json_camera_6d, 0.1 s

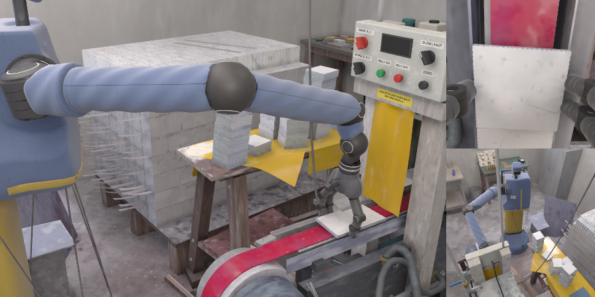R 353 219 1516, -5 88 46, -50 -42 75, 94, tips 0 -60 177, 15 57 178, -15 57 178. Base. Camera 1655, -1 -92 -39
{"arm": {"position": [0.353, 0.219, 1.516], "rotation": [-0.863, 0.197, -0.465, -0.503, -0.423, 0.754], "gripper": 0.094, "thumb": [0.000, -0.060, 0.177], "index": [0.015, 0.057, 0.178], "middle": [-0.015, 0.057, 0.178]}, "base": [0.000, 0.000, 0.000]}

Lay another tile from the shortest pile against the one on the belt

{"arm": {"position": [0.369, 0.215, 1.525], "rotation": [-0.863, 0.201, -0.464, -0.503, -0.430, 0.750], "gripper": 0.079, "thumb": [0.000, -0.041, 0.176], "index": [0.015, 0.040, 0.177], "middle": [-0.015, 0.040, 0.177]}, "base": [0.000, 0.000, 0.000]}
